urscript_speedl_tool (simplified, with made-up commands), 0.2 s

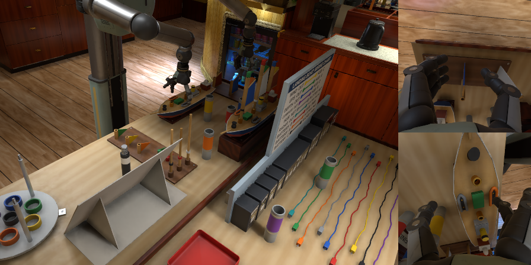R -42 761 1414, -4 100 7, -70 -8 71, 111, tips 0 -65 145, 23 103 129, 0 63 147, -23 98 133. L 343 752 1822, 2 100 5, 79 1 -62, 63, tips 0 41 145, 23 -40 146, 0 -40 147, -23 -39 146. Base. Camera 1726, 4 57 82, 100 -7 0

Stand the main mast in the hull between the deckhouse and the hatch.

right: speedl(in_tool([0.123, -0.157, -0.126, 0.05, -0.03, 0.49]), a=5)
right: rq_move(62)
right: set_thumb([0.000, 0.014, 0.000])
right: set_index([0.000, 0.000, 0.000])
right: set_middle([0.000, -0.033, 0.000])
right: set_ring([0.000, 0.000, 0.000])
left: speedl(in_tool([-0.002, 0.001, -0.001, 0.00, 0.00, 0.00]), a=5)
left: rq_move(127)
left: set_thumb([0.000, 0.000, 0.000])
left: set_index([0.000, 0.000, 0.000])
left: set_middle([0.000, 0.000, 0.000])
left: set_ring([0.000, 0.000, 0.000])
set_base([0.000, 0.000, 0.00])
